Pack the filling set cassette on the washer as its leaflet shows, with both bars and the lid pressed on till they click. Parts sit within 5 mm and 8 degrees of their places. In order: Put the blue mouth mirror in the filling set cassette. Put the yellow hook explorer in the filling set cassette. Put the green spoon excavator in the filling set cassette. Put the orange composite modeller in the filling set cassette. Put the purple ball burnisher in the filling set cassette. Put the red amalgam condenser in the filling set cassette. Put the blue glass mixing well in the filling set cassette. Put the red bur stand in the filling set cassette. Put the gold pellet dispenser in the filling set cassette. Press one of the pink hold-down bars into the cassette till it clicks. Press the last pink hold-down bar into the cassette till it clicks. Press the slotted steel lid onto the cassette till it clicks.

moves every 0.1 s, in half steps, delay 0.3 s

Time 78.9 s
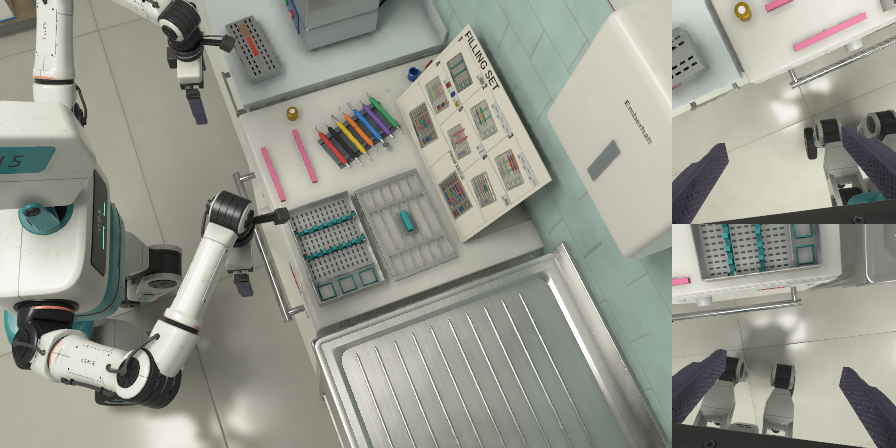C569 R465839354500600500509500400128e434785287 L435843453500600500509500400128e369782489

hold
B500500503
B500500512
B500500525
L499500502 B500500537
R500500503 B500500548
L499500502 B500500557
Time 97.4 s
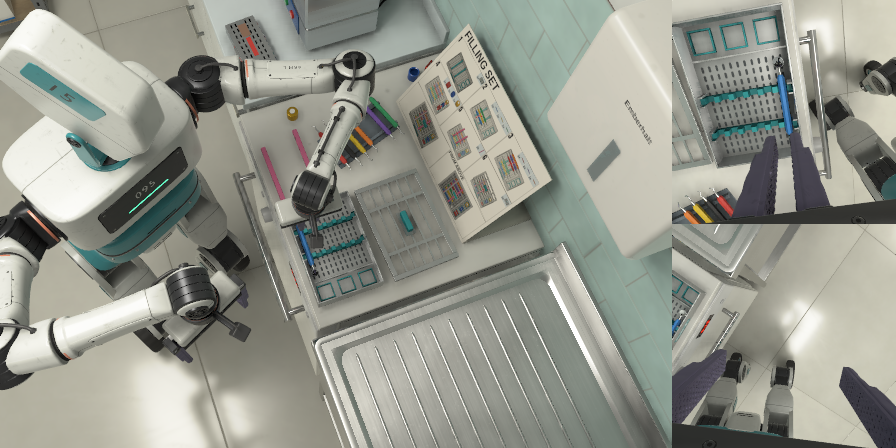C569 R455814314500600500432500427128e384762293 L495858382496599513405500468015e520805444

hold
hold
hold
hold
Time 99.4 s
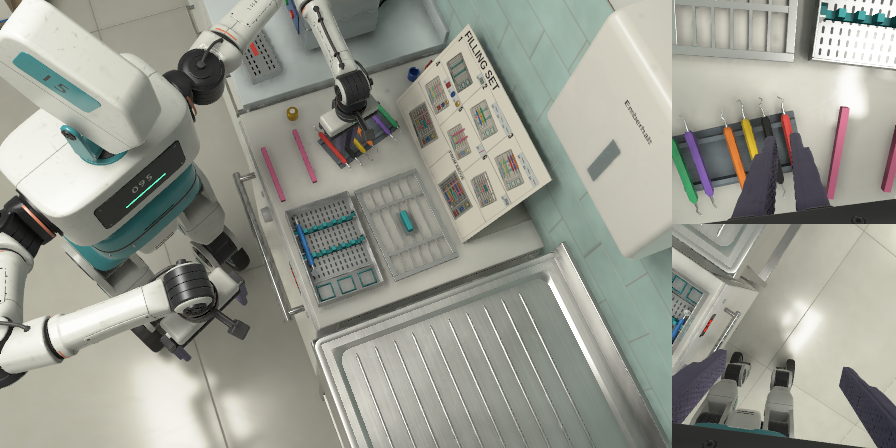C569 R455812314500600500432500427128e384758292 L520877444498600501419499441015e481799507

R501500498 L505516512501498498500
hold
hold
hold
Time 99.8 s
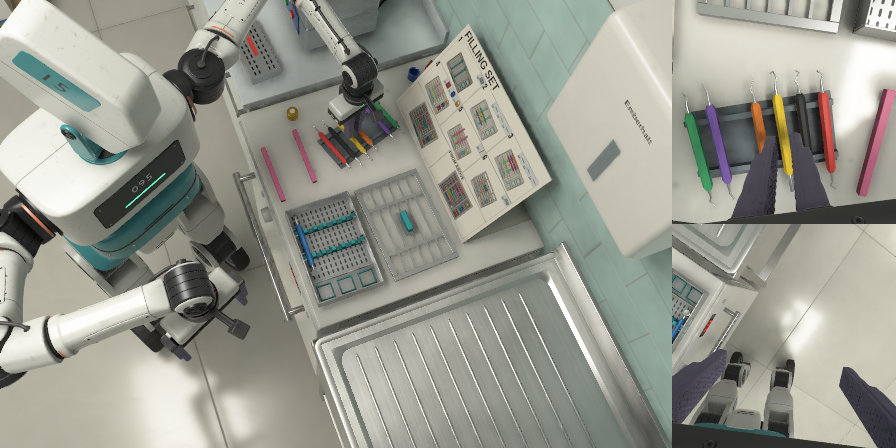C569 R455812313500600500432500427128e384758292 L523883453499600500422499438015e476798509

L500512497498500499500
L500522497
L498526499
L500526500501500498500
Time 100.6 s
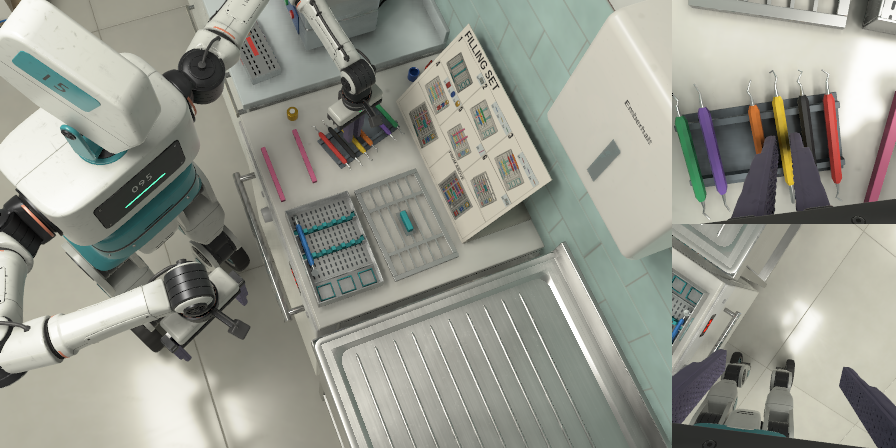C569 R455812314500600500432500427128e384758292 L523889452500600500422500438015e478798508

hold
hold
L500500500500500500485
hold
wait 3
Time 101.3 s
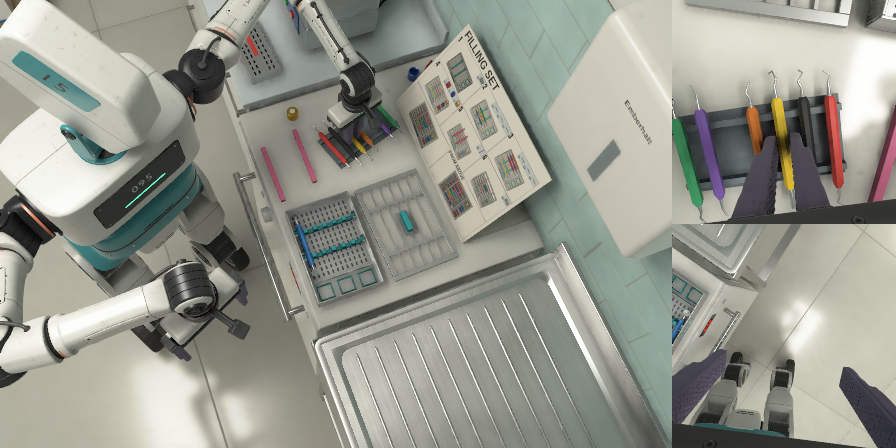C569 R455812314500600500432500427128e384758292 L523890452501600500422500438015e478798508

hold
L500490500
L500472500
L493454486500502500500
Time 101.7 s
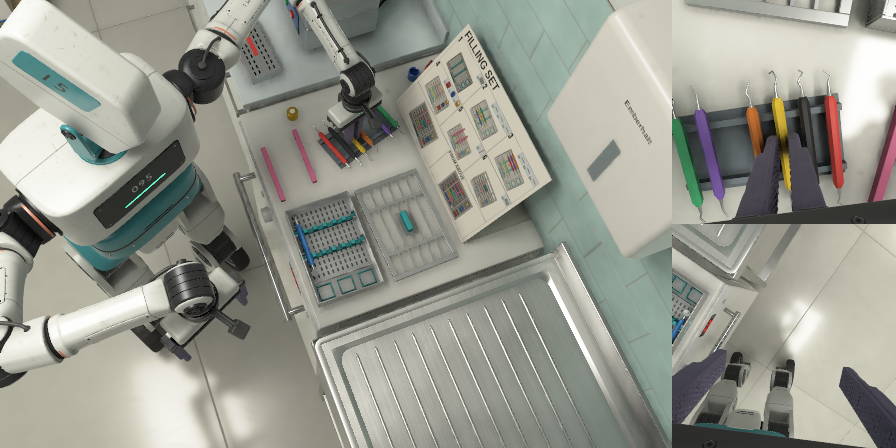C569 R455812314500600500432500427128e384758292 L523890452500600500422500438011e478798508

L485444460500504500500
L479454431500508500500
L470478404502512501500
L465496389500514503500
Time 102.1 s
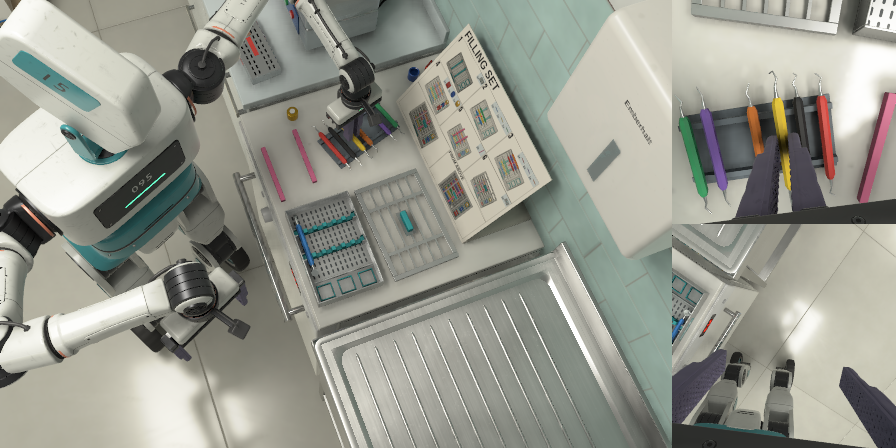C569 R455812314500600500432500427128e384758292 L521880447501600500420501440011e478797508

L464502386499516502500
L463502388498516499500
L463500388498514499500
L462500386499514502500e576520402
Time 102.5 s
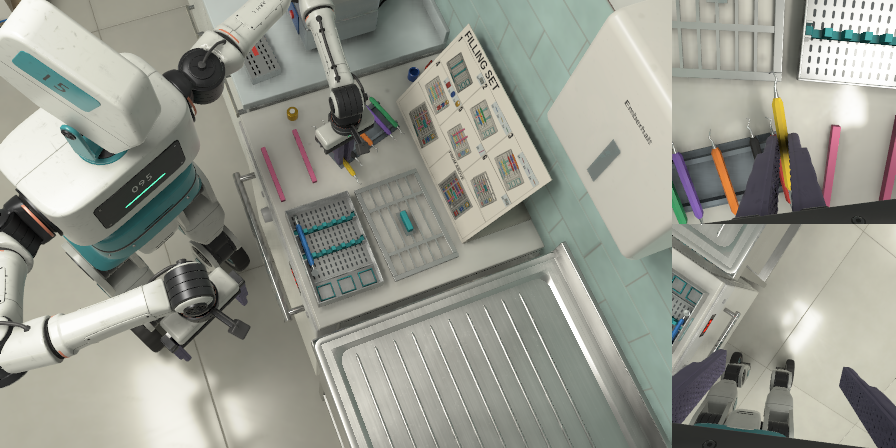C569 R455812313500600500432500427128e384758292 L515879426500600500415500448011e494801497

L464500386499514502500
L466500390498514499500
L465506395497514500500
L472514417499510502500
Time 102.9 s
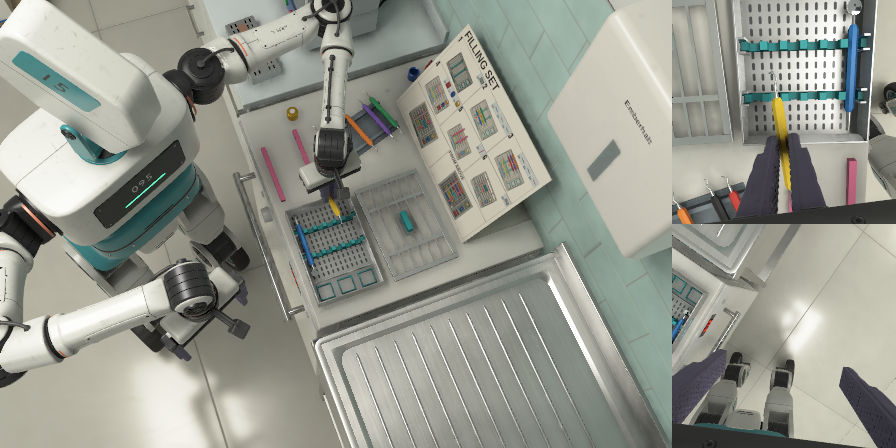C569 R455812314500600500432500427128e384758292 L507879400500600500410501457011e511806475

L484524451499506502500
L493524481
hold
L500502500498500499500
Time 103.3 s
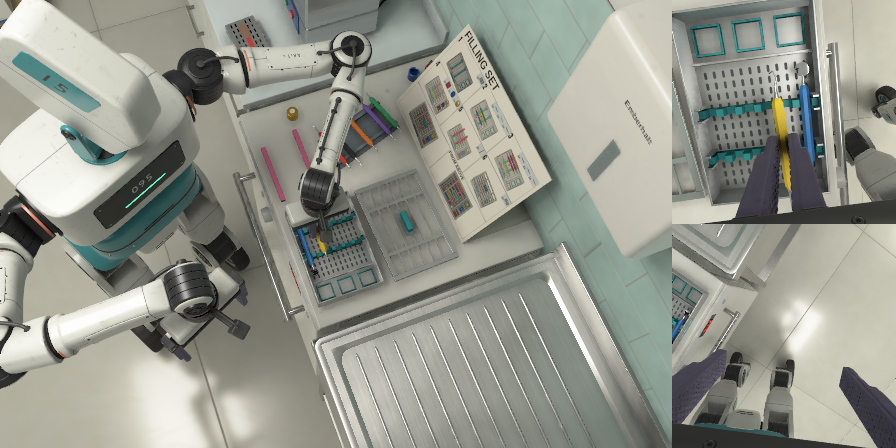C569 R455812313500600500432500427128e384758292 L501882382500600500406500465011e518810456

hold
hold
L500512503502502501500
L500522503
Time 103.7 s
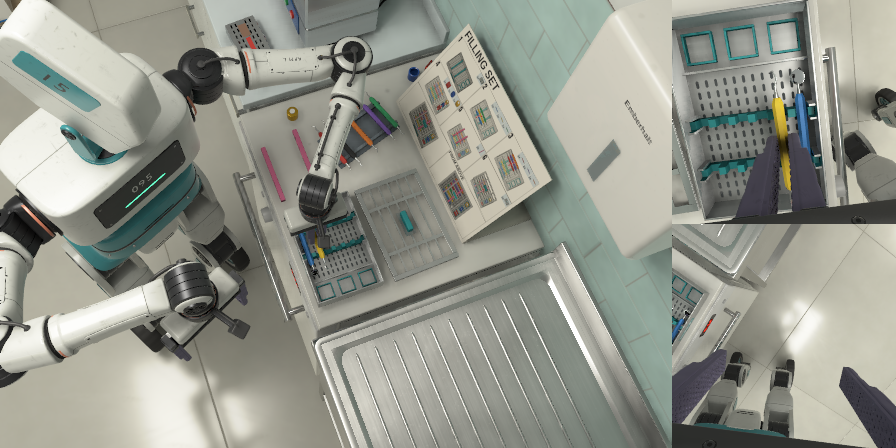C569 R455812314500600500432500427128e384758292 L501883382501600499406500465011e518811456

L500524500500502500500
L500520500
L500516500
L500514500e500500497
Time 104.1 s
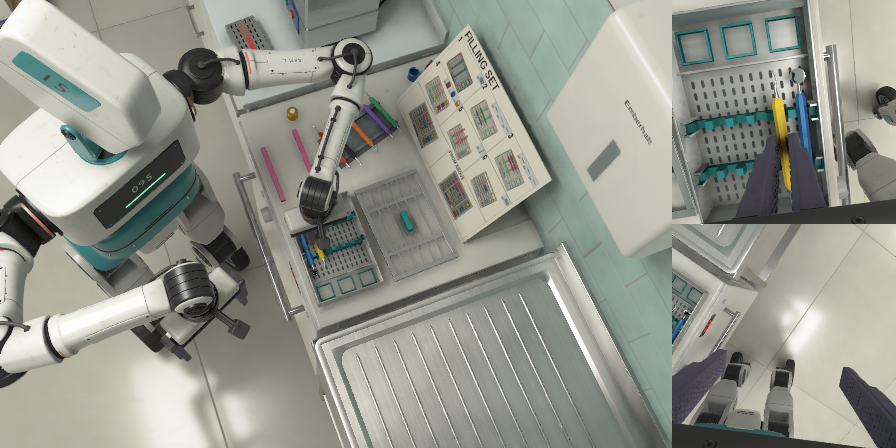C569 R455812314500600500432500427128e384758292 L501887382500600500406500466011e518812455

Le501494498
hold
hold
hold
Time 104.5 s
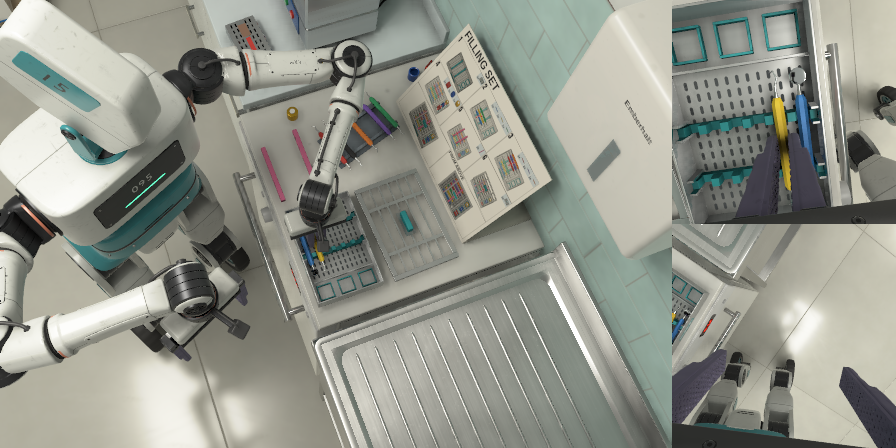C569 R455812313500600500432500427128e384758292 L500890382500600500406500466011e518812455

L500500500500500500510
L500500500500500500504
hold
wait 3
L500492500
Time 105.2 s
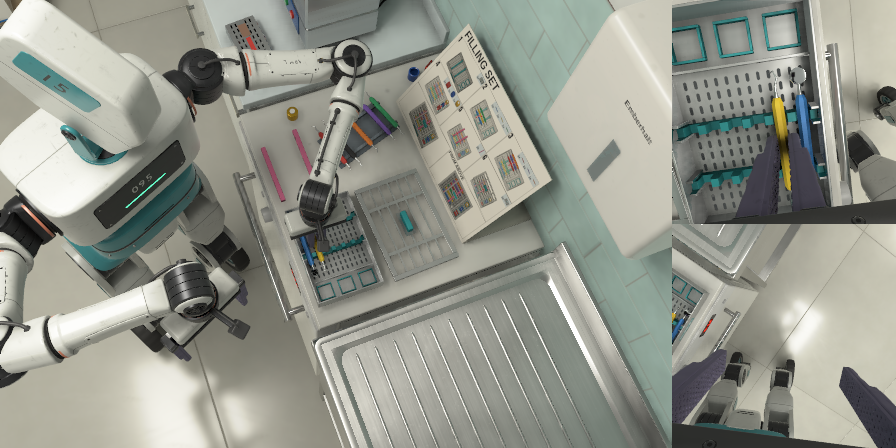C569 R455812314500600500432500427128e384758292 L501890382500600500406500466018e518812455

L500474500
L508458515500498500500
L520454541500496500500
L534466567500494500500
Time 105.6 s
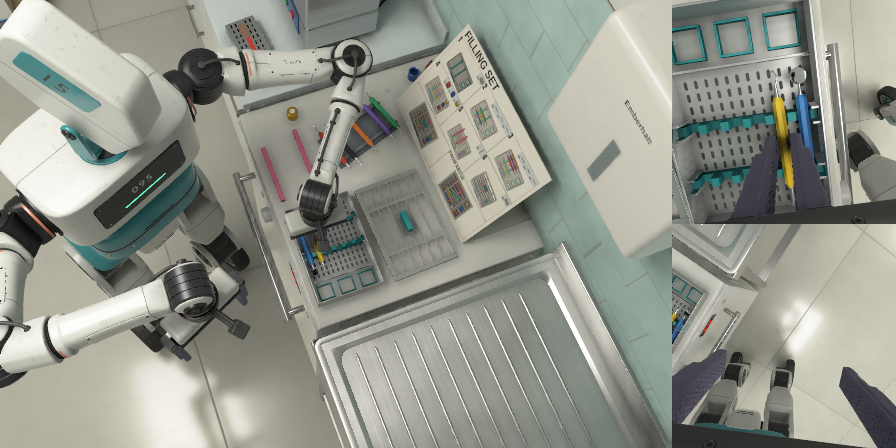C569 R455812314500600500432500427128e384758292 L501888382500600500406500466015e518811455

L545484591500490500500
L550496600502488501500
L552500604502490501500
R500500500 L552500604501490498500
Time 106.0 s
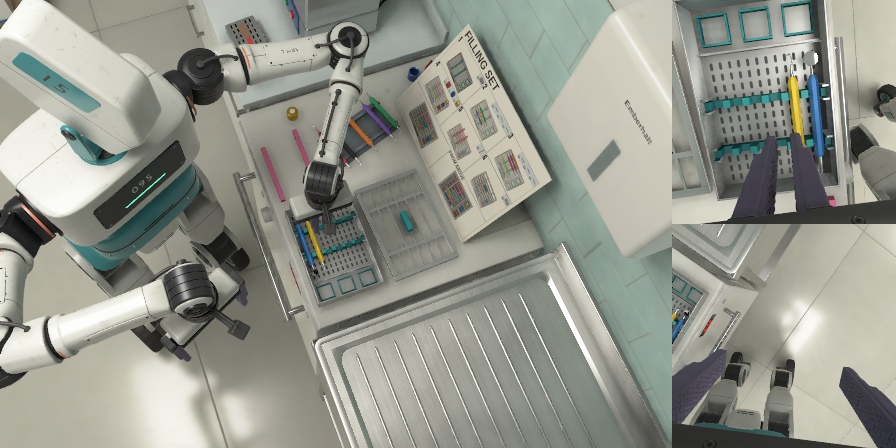C569 R455812314500600500432500427128e384758292 L507880396500600499408500461015e513807472

L552500604501488498500
L552500604503488500500
L551500603502490501500
L552500602500490500500
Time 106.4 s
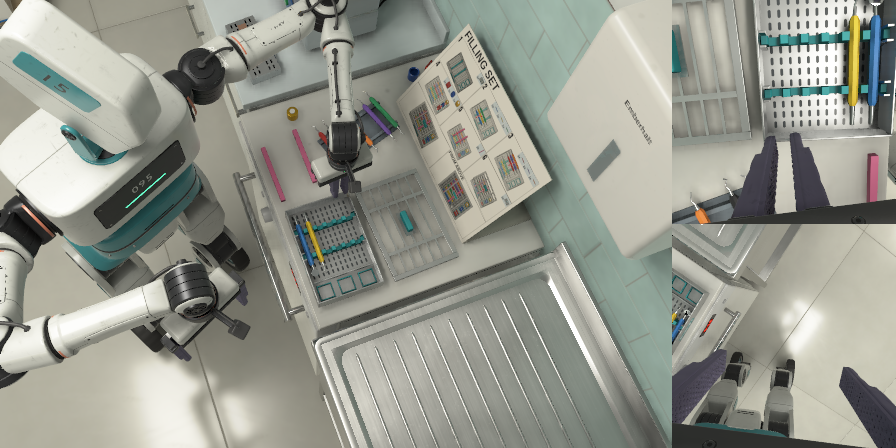C569 R455812314500600500432500427128e384758292 L517880416500600499411500455015e499803492

L553500603501488498500
L552500604501488498500e455492533
L552498604501490498500e462500525
L550500600501490498500
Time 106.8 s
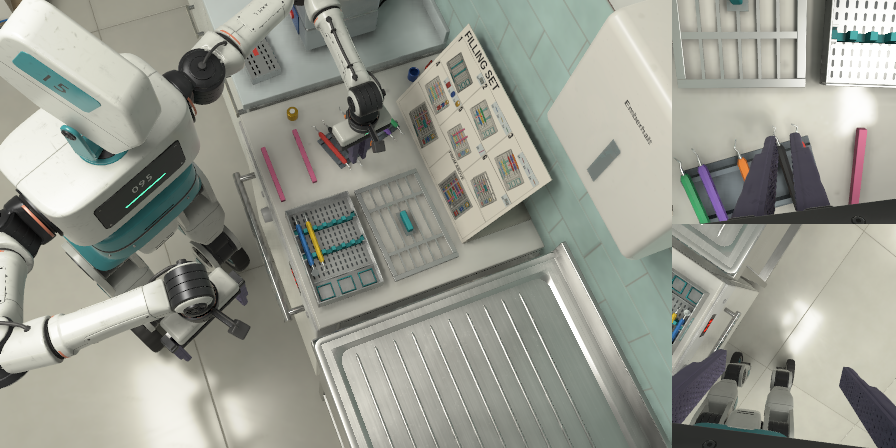C569 R455812314500600500432500427128e384758292 L529880439500600499415499447015e487799503

L547502595503490500500
L539508577503492500500
L526516549501494498500
L511516523
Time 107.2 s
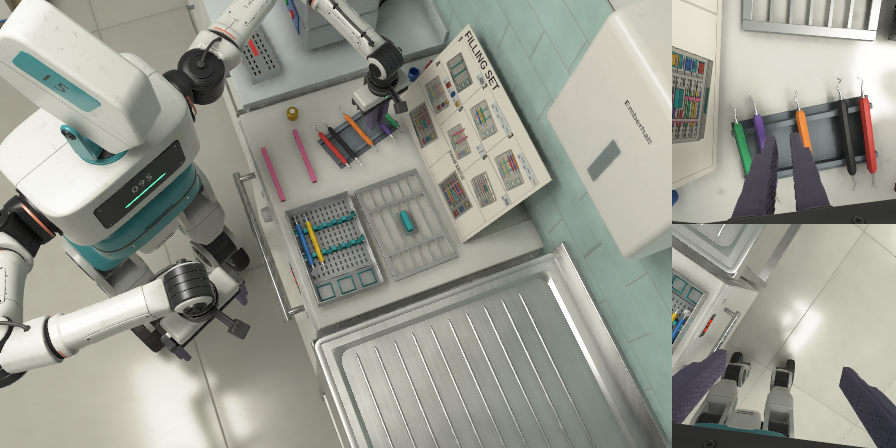C569 R455812314500600500432500427128e384758292 L539880462500600500419499441015e480799507

hold
L500502500
hold
hold
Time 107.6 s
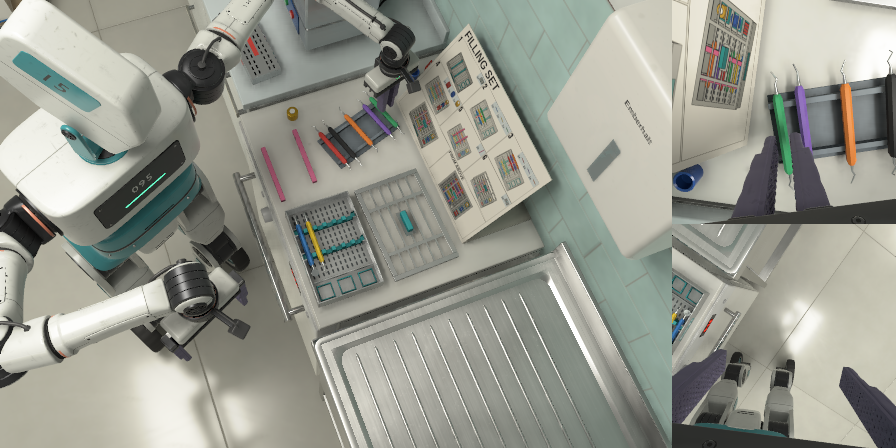C569 R455812314500600500432500427128e384758292 L544883472500600500422500438015e480798507

L500512500
L500524500
L501528498
L500526500
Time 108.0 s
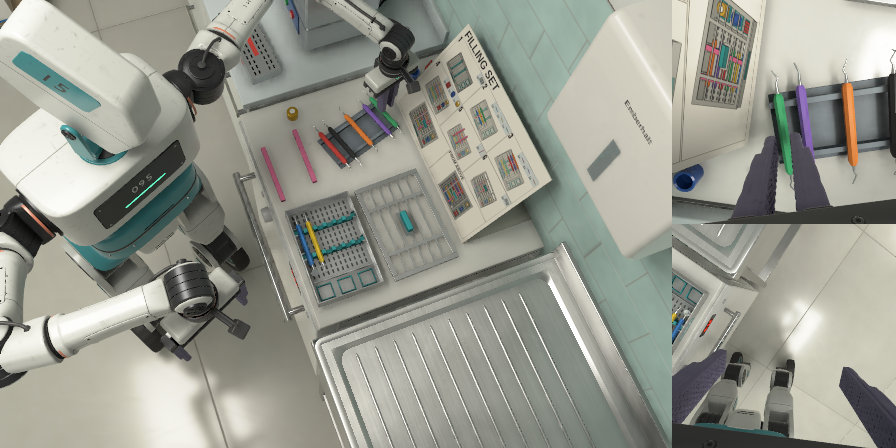C569 R455812314500600500432500427128e384758292 L544883472500600500422500438015e480798507

L500520500
L498516499
hold
L500502500
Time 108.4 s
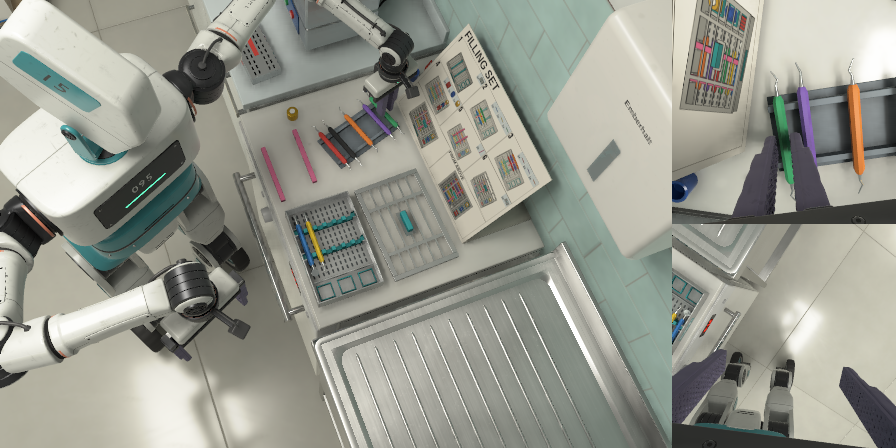C569 R455812314500600500432500427128e384758292 L544889472500600500422500438015e482799506

hold
hold
L500500500499498502485
hold
L500500500500500500500
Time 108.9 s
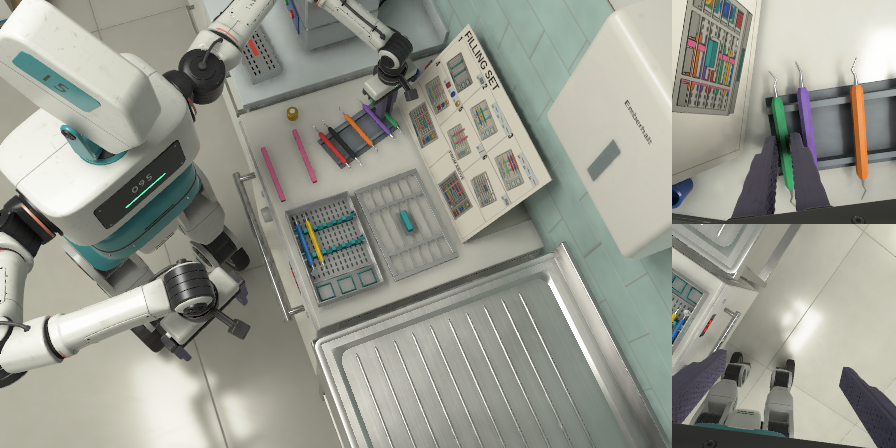C569 R455812314500600500432500427128e384758292 L544890471500600500422500438015e482799506

hold
hold
hold
L500490500
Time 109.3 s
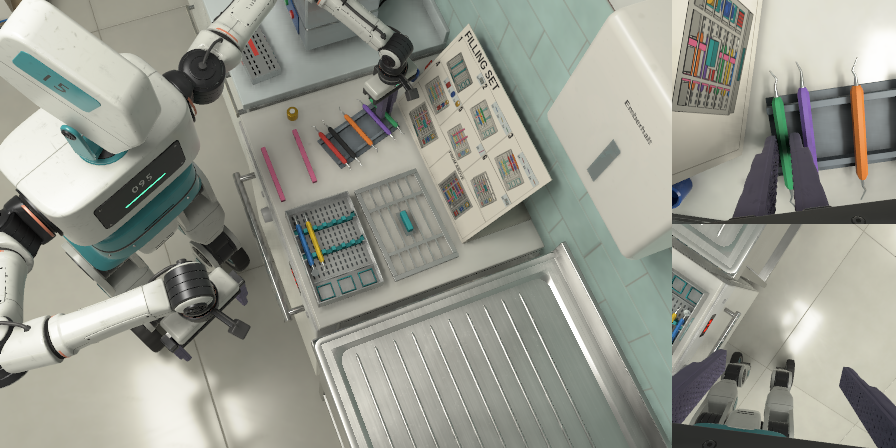C569 R455812314500600500432500427128e384758292 L544890471500600500422500438011e482799506

L500474500
L495456488500502500500
L485444466500504500500e493506505
L473452439500506500500
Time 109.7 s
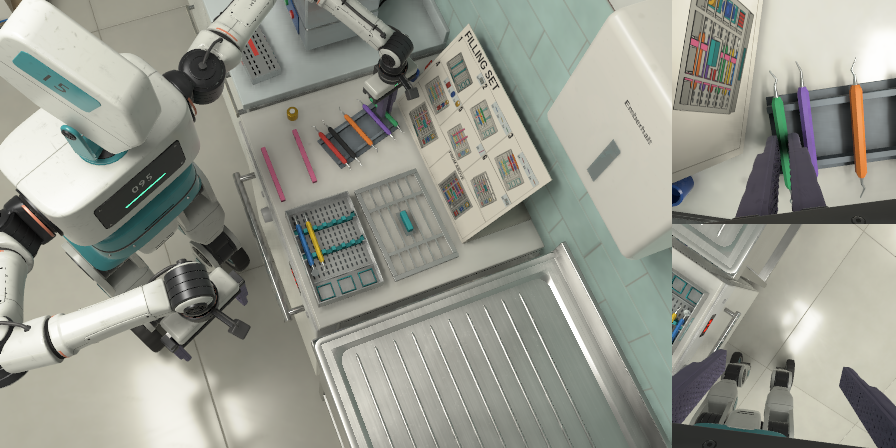C569 R455812314500600500432500427128e384758292 L544888471500600500422500437011e481798506

L463476414500508500500
L455496399500512503500
L454502395500512503500
L454502395499512502500
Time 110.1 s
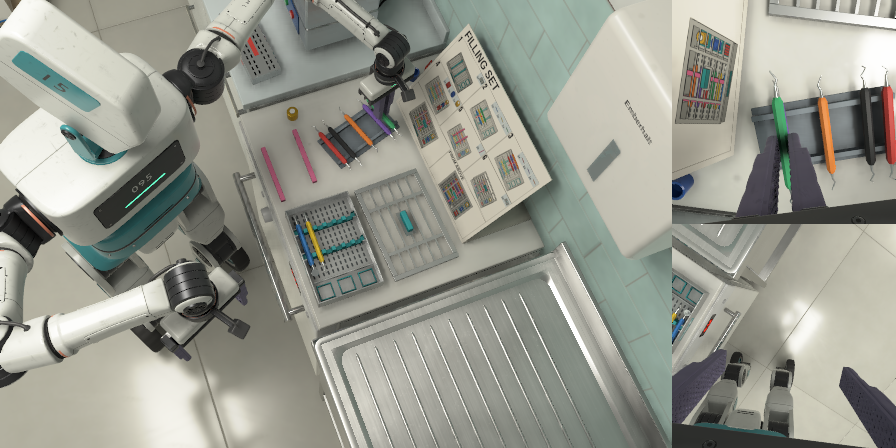C569 R455812314500600500432500427128e384758292 L539878459501600500419501441011e481799506

L454500395497512500500
L452500397499510502500
L454500395500510500500
L454500395500512500500
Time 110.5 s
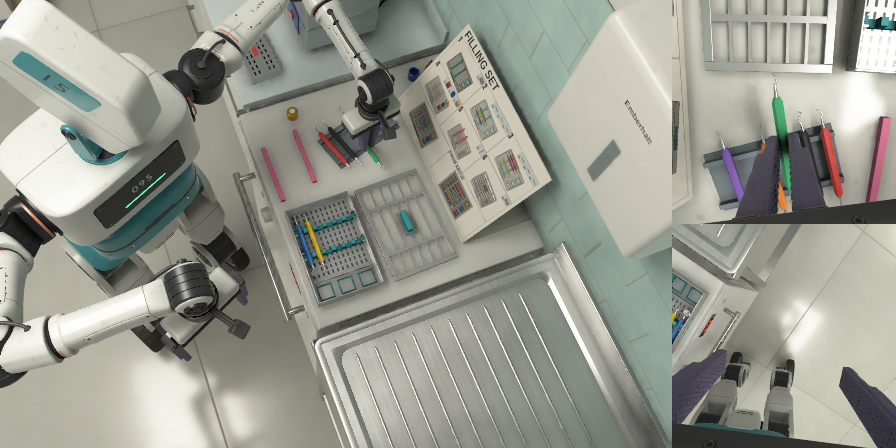C569 R455812314500600500432500427128e384758292 L529879435500600500414500449011e491801500

L454500395499512502500
L454498395499512502500e560510417
L454500395499512502500e555506407
L457502398498510499500e547512408
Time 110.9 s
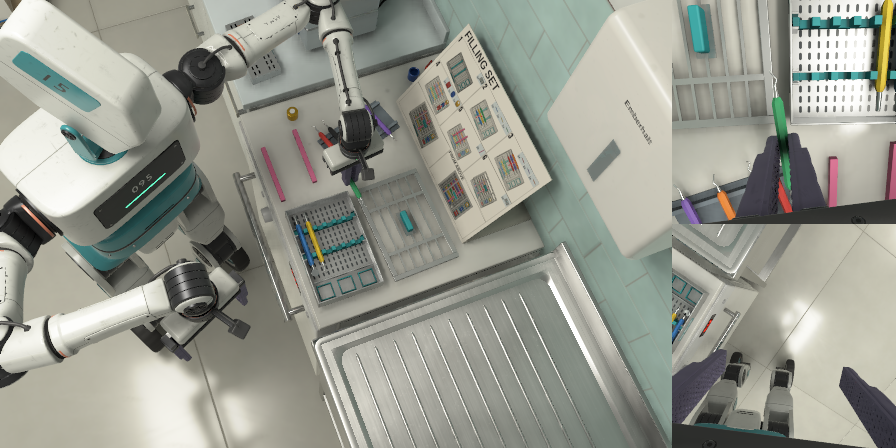C569 R455812314500600500432500427128e384758292 L517879409500600501410500457011e505805486

L457508406497510500500
L467514428499508502500
L483522459
L493522483498502499500
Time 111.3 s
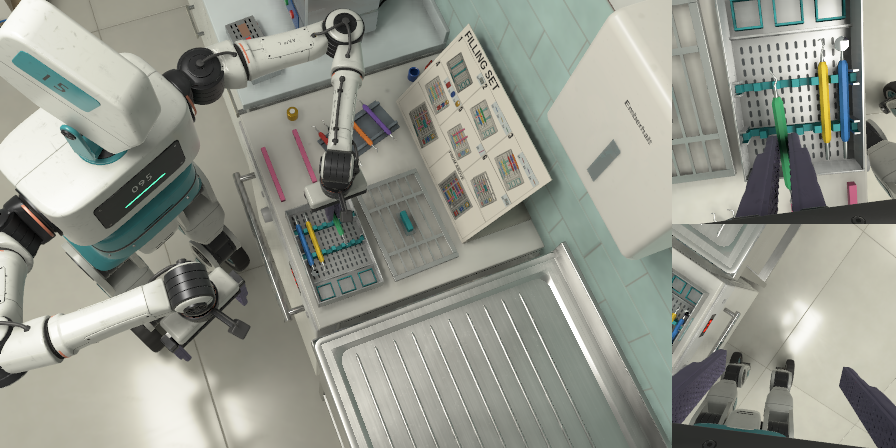C569 R455812314500600500432500427128e384758292 L508880388500600500406500465011e516808465

L498512496
hold
L500500500
hold
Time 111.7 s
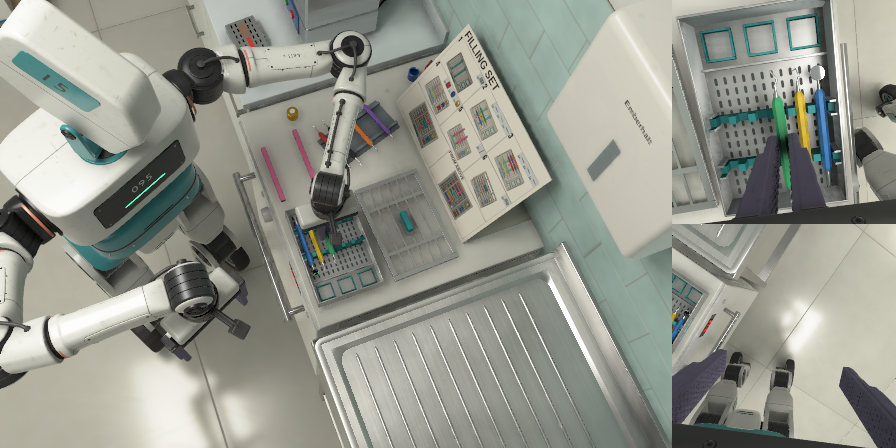C569 R455812314500600500432500427128e384758292 L506883384500600500406500466011e517810458

L499506502
L497516503
L497522503
L499522502499500502500
L500518500
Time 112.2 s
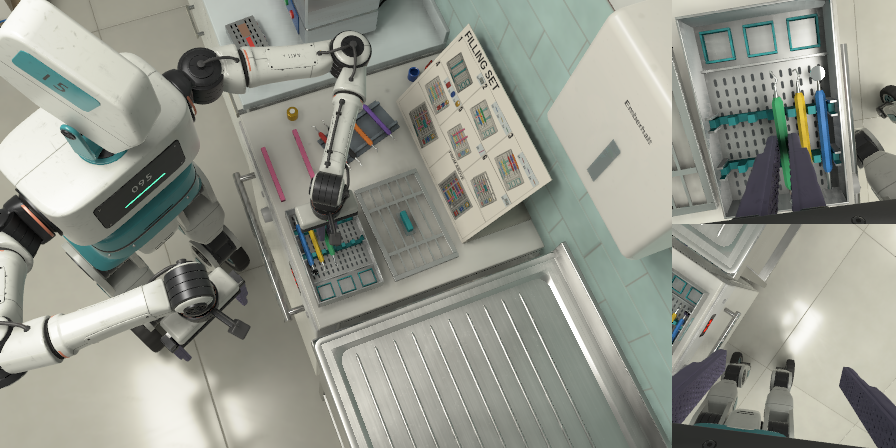C569 R455812314500600500432500427128e384758292 L506884384500600500406500466011e517811458

L501516498500500500500
L500510500
L500504500
hold
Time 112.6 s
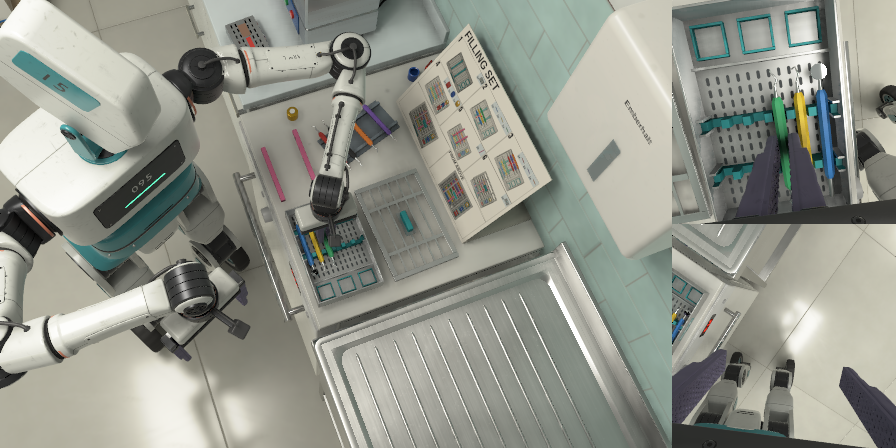C569 R455812314500600500432500427128e384758292 L506889385499600500406499466011e517812459

hold
L500500500500500500510
L500500500500500500504
hold
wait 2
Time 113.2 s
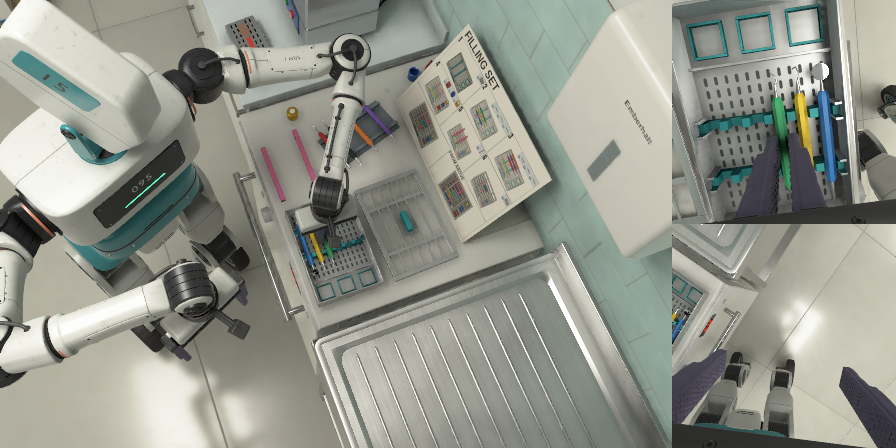C569 R455812314500600500432500427128e384758292 L506890385500600500406500466011e517812459

hold
hold
hold
L500490500
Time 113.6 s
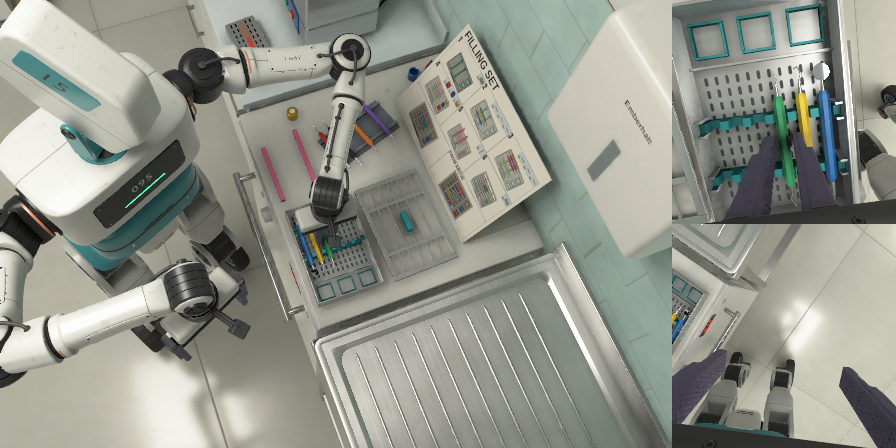C569 R455812314500600500432500427128e384758292 L506890385500600500406500466017e517812459

L500470500
L505458518500498500500
L515456550500494500500
L522468581500490500500
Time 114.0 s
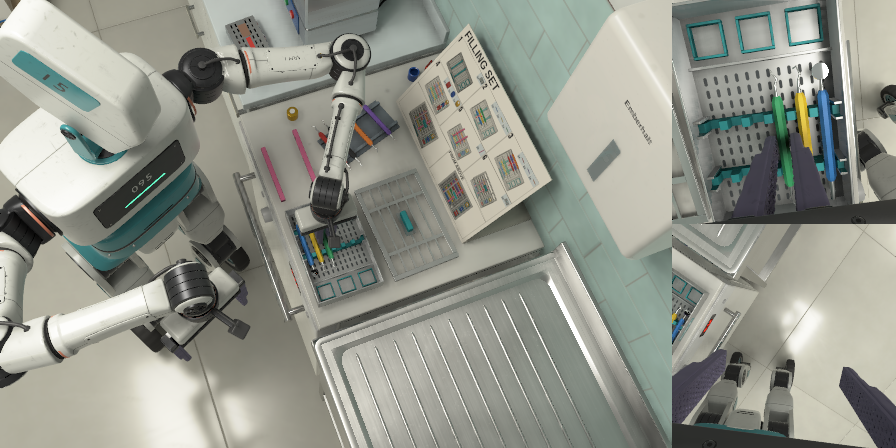C569 R455812314500600500432500427128e384758292 L506887385500600500406500466015e517811459

L529486603502488501500
L531498613502486501500
L532500616500486500500
L533500617500486500500
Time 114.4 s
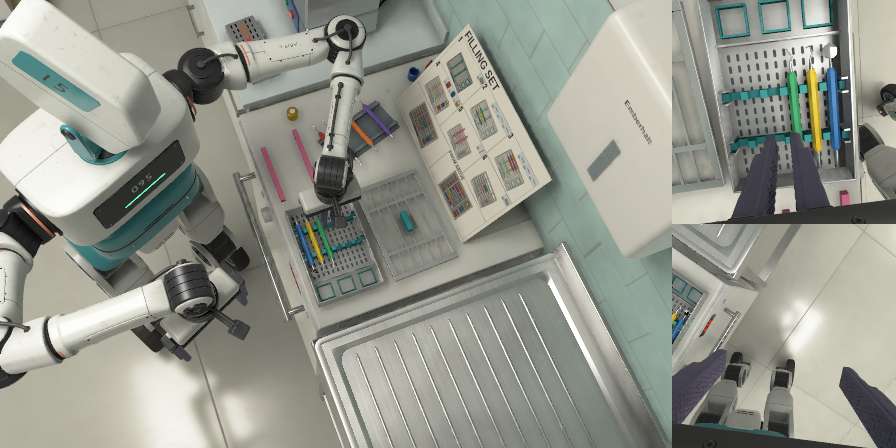C569 R455812314500600500432500427128e384758292 L510880398500600499408500461015e511807476

L533500617502486501500
L533500617503484500500e422482573
L534500615501484498500e422488559
L531500613500486500500e427486547
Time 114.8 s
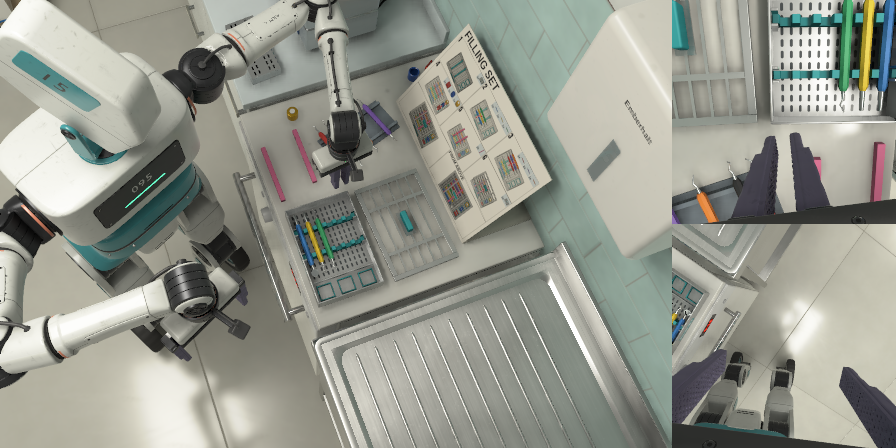C569 R455812314500600500432500427128e384758292 L517880427499600499414499450015e494801497

L530502609502488501500e434484538
L525508586503490500500e455488524
L515516556503492500500e475494513
L507516528e489496506
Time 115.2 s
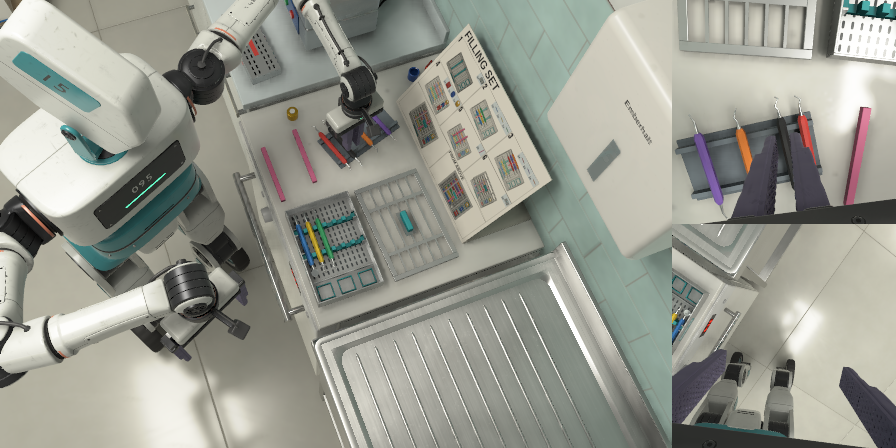C569 R455812314500600500432500427128e384758292 L524880452499600499419499441015e477798509

L505510510e499500502
hold
L500500500
hold
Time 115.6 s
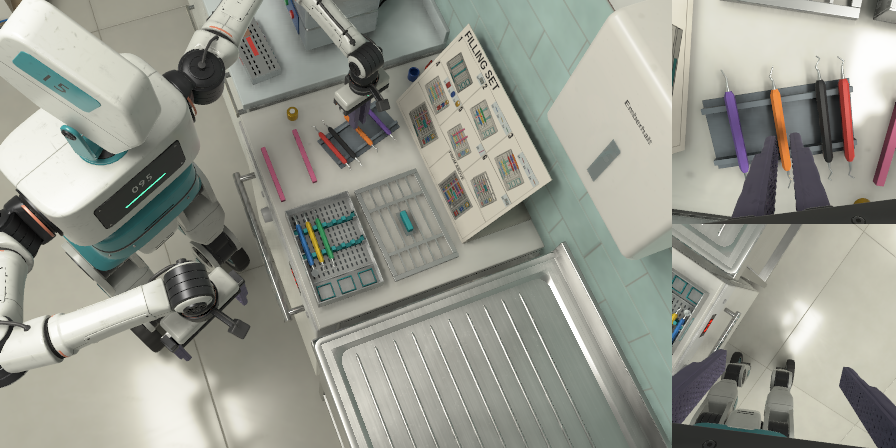C569 R455812314500600500432500427128e384758292 L526883460499600500422499438015e474797510

L500506500
L498516499
L498522499498500499500
L501524498
